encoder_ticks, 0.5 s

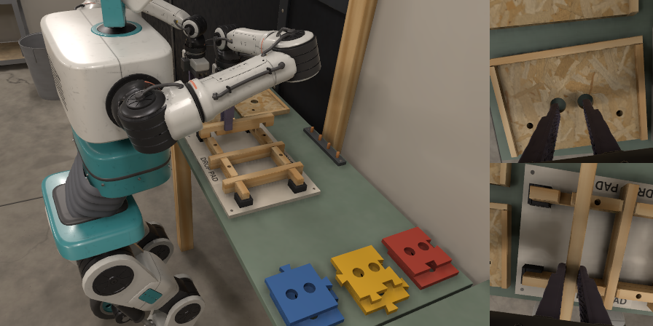R joints 105 5 -102 100 -77 78 -82, 358 43 86, -1 -1 -100, -11 -99 1, 19. L joints 110 66 -122 121 -90 75 -130, 376 300 33, 0 0 -100, -6 -100 0, 37. Torso joints 318. Base. Camera -125 -842 707, 42 68 -60, 87 -50 5
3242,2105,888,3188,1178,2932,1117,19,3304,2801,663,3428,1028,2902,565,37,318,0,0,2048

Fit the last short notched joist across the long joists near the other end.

3222,2053,883,3137,1163,2921,1122,0,3304,2801,664,3428,1028,2901,564,37,319,0,0,2048
